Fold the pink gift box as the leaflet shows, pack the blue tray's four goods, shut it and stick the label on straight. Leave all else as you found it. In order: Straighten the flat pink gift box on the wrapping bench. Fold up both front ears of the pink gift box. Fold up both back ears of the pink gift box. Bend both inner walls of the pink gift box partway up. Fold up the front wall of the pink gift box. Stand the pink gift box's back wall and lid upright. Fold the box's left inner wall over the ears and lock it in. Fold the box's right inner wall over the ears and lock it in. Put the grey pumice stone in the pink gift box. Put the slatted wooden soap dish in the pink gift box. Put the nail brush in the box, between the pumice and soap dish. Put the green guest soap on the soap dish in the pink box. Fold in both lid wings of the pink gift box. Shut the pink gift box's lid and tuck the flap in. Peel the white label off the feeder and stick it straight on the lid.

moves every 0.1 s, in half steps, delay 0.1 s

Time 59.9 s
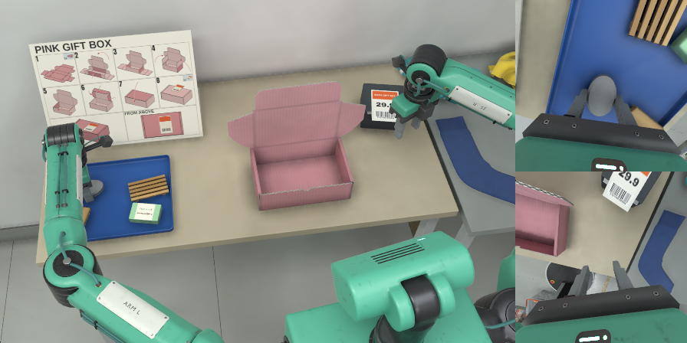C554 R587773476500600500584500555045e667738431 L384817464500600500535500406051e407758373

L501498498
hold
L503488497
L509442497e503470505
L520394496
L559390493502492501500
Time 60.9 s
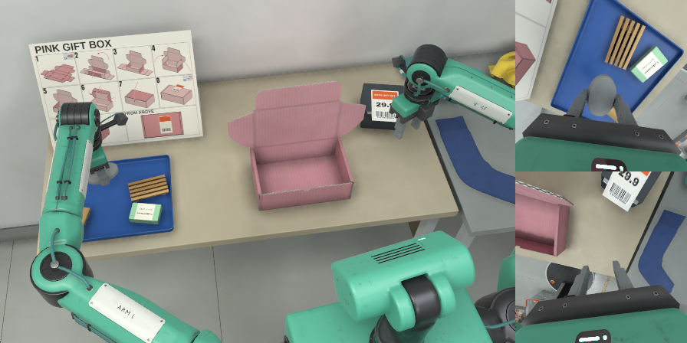C554 R587773476500600500584500555045e667738431 L402796462500600500546500411051e404748368

L641488484499456497500e508490513
L641488484499456497500e514494523
L643488486501458498500e518492529
L643490486501458498500e524490537
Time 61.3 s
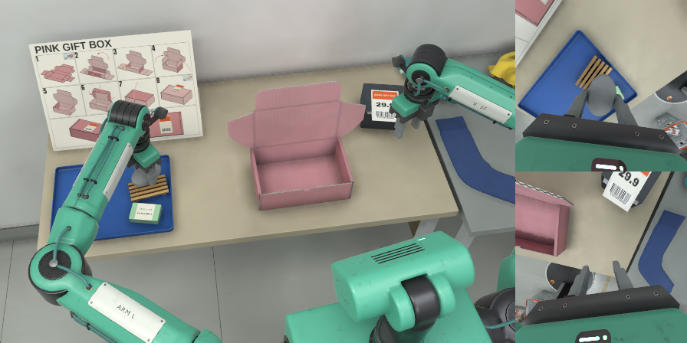C554 R587773476500600500584500555045e667738431 L431793459500600500571500430051e405746369

L643488486498458499500e532486546
L642490490498458499500e539488554
L642492497501458498500e548490561
L641496507501458498500e557488566
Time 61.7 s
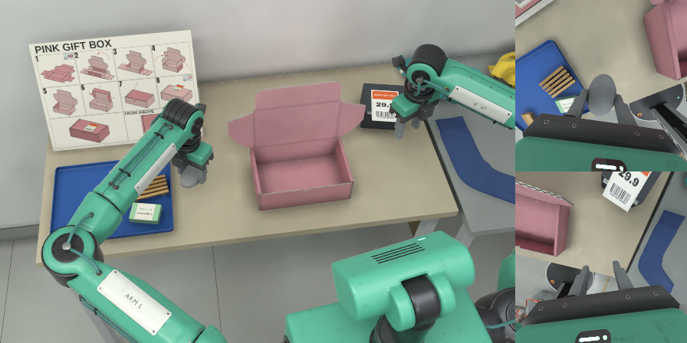C554 R587773476500600500584500555045e667738431 L461791456499600500589500454051e411743378

L638496516501458498500e571486575
L637498524501456498500e580490578
L636500528501456498500e587494576
L635502530500458500500e600492576
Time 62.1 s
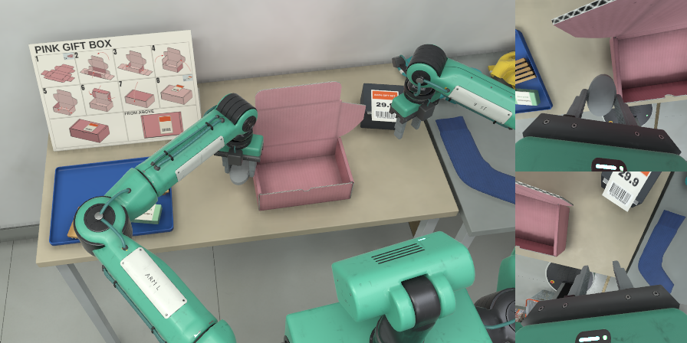C554 R587773476500600500584500555045e666738431 L490791460500600500599500484051e425740392

L635502530500460500500e604492569
L635502530501472498500e608494562
L633504530501484498500
L630512533
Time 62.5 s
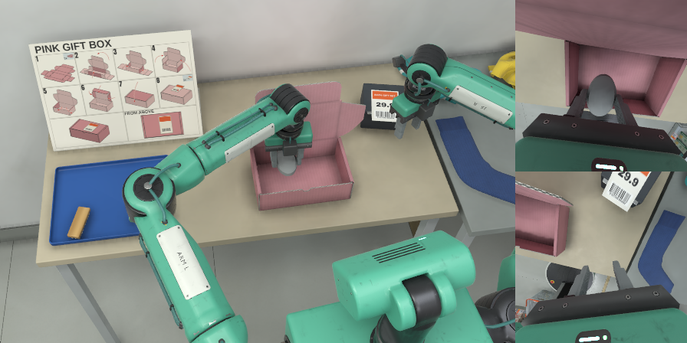C554 R587773477500600500584500555045e667738431 L519792466500600499599500511051e447738407

L618520533
L571516520
L523506507503500499500
hold
